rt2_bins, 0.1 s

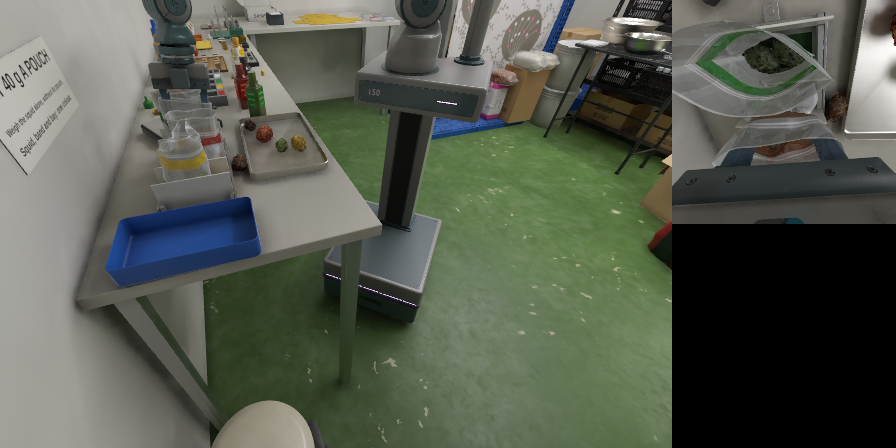R 534 -394 946, 17 1 -99, -67 74 -10, 63. Base. Camera 1029 191 1236, -69 -30 -66, -40 92 0

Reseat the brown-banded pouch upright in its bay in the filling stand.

0 128 128 128 128 128 128 102 128 128 128
